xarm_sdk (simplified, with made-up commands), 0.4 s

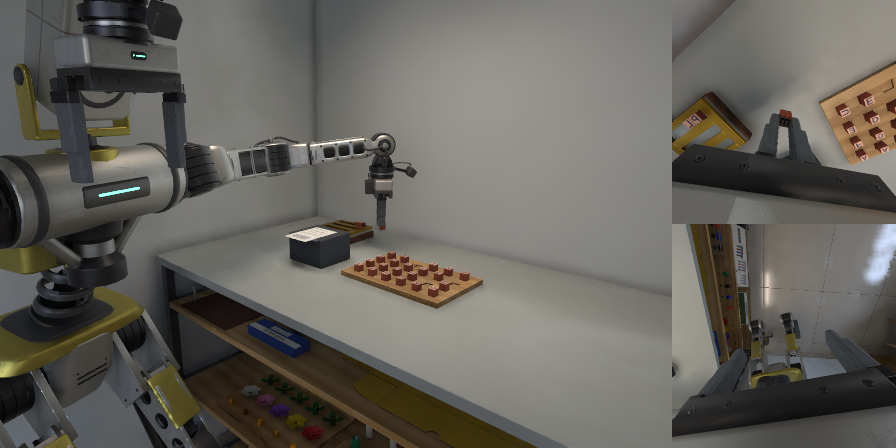R 313 -135 336, 0 0 -100, 0 -100 0, 110. L 284 683 85, 0 0 -100, 46 -89 0, 15. Base. Camera 724 -477 396, -43 87 -25, 89 45 0
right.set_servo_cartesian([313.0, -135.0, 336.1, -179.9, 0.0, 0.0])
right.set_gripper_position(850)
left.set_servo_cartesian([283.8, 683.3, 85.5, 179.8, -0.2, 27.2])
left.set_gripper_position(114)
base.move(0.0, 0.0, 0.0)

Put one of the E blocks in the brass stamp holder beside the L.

right.set_servo_cartesian([312.8, -135.3, 336.3, -179.9, 0.0, 0.0])
left.set_servo_cartesian([196.6, 755.2, 84.9, 179.9, -0.2, -0.2])
left.set_gripper_position(0)
